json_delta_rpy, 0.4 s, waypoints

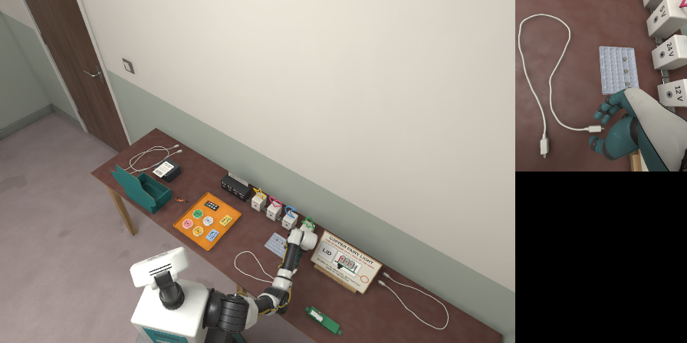R 440 -391 80, -50 -12 -86, 73 48 -49, 26, tips 15 26 124, 24 67 125, 7 68 125, -10 41 66, -21 39 59. Base. Camera -302 -286 1617, 65 10 -76, 20 -98 4

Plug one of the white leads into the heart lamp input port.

{"arm": {"position": {"x": -7.8, "y": 1.7, "z": 2.8}, "rotation": {"roll": -11.3, "pitch": -0.2, "yaw": -26.0}, "thumb": {"thumb_x": -0.1, "thumb_y": 0.2, "thumb_z": 0.0}, "index": {"index_x": 0.0, "index_y": 0.7, "index_z": 0.6}, "middle": {"middle_x": 0.0, "middle_y": -0.2, "middle_z": -0.1}, "ring": {"ring_x": -0.1, "ring_y": 0.1, "ring_z": -0.3}, "little": {"little_x": 0.3, "little_y": 0.0, "little_z": 0.0}}, "base": {"forward": 0.1, "left": 0.0, "turn_left": 0.0}}
